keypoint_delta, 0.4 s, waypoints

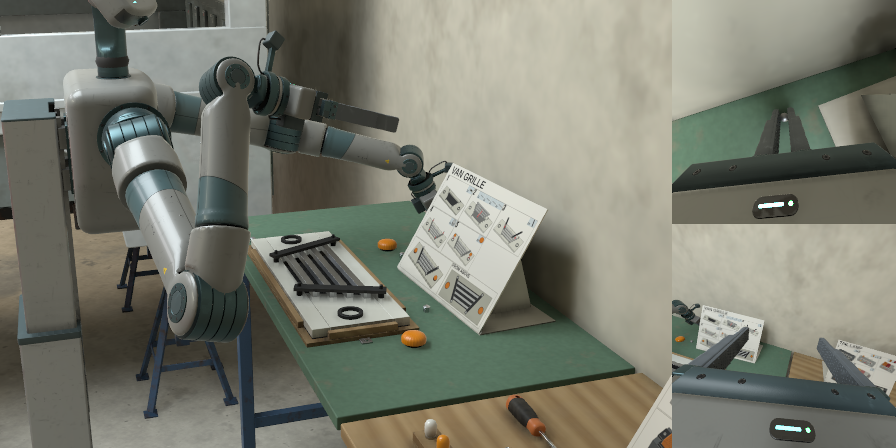R 54 303 1472, 86 29 43, 46 -5 -89, 128. L 308 803 2259, 46 88 6, 13 0 -99, 15. Base. Camera 816, 0 32 95, 100 1 0

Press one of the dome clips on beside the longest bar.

R500500500499500500499500500 L466429494500500512501500496 B500500500
